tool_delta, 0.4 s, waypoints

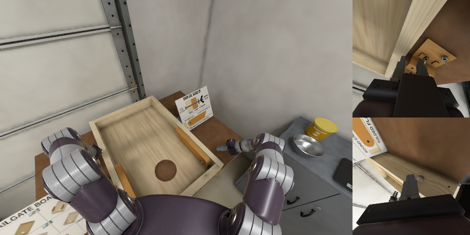R 298 820 475, -72 64 26, 42 71 -57, 0. L -518 797 416, -23 90 38, -57 19 -80, 32. Base. Camera 927, 0 73 69, 100 0 0

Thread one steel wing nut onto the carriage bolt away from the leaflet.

R500500500500500500500 L441570560494484533500 B500500500
